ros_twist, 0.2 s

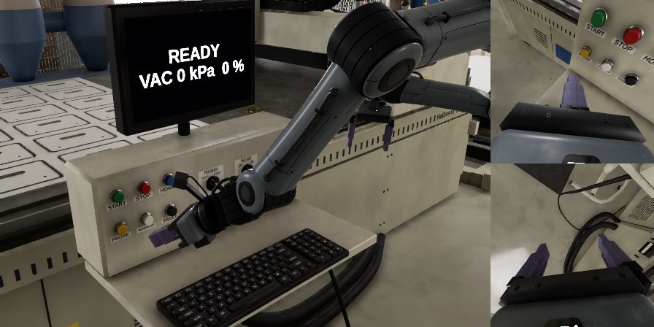R 534 9 134, -1 12 -99, 67 74 8, 94. L 418 747 128, 71 48 -52, 56 -83 0, 0. Base. Camera -365 1089 619, 76 -54 -37, -58 -81 -1

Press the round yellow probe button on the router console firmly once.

right_twist: {linear: {x: 0.000, y: 0.000, z: 0.000}, angular: {x: 0.00, y: 0.00, z: 0.00}}
right_gripper: {position: 0.094}
left_twist: {linear: {x: 0.093, y: 0.055, z: -0.038}, angular: {x: 0.00, y: 0.00, z: 0.00}}
left_gripper: {position: 0.000}
cmd_vel: {linear: {x: 0.000, y: 0.000}, angular: {z: 0.00}}
